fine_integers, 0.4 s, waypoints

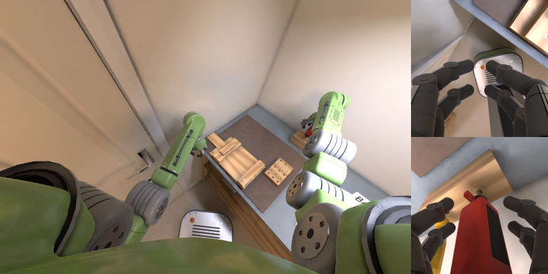R 629 -561 142, 10 -25 -96, 97 24 4, 61, tips 19 -39 146, 18 38 147, -18 47 147, -18 -42 147. L 444 86 119, 0 1 -100, -25 -97 -1, 14, tips 18 15 147, 18 -15 147, -18 -15 147, -18 15 147. Base. Camera 104 5 793, 55 5 -83, 10 -100 0
62868,-56067,14204,17899,22734,-1967,6065,1869,-3888,14623,1842,3777,14667,-1842,4674,14658,-1842,-4177,14654,44420,8564,11944,-31122,3876,0,1383,1844,1497,14661,1842,-1486,14660,-1842,-1486,14669,-1842,1483,14684,0,0,0

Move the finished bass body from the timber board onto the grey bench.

62835,-55643,16505,17910,22740,-1959,6778,1858,-4174,14622,1842,4177,14667,-1842,4328,14645,-1842,-4299,14651,44421,8555,11952,-31130,3878,-9,1414,1844,1492,14664,1842,-1474,14664,-1842,-1475,14672,-1842,1472,14688,-5,2,0
